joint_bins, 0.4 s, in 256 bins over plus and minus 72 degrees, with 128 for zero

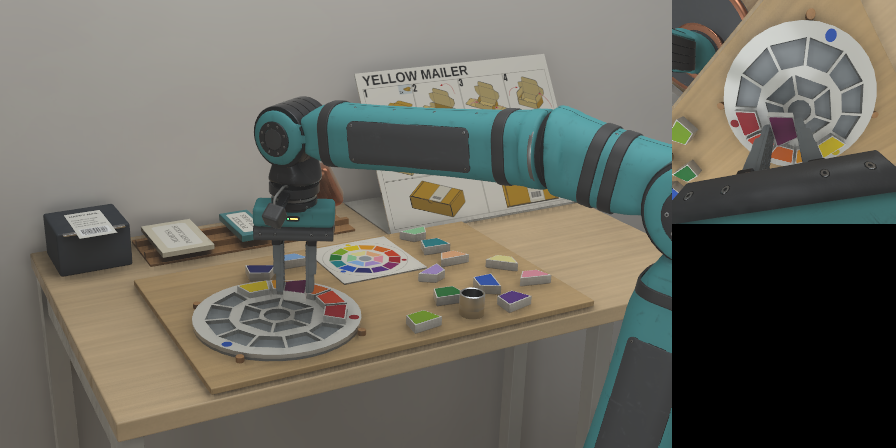R joints -51 -15 111 0 84 59, 339 340 72, 1 0 -100, 14 99 0, 31. Camera -981 401 667, 93 -8 -36, -9 -100 0

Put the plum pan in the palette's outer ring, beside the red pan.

125 121 135 128 128 165 1
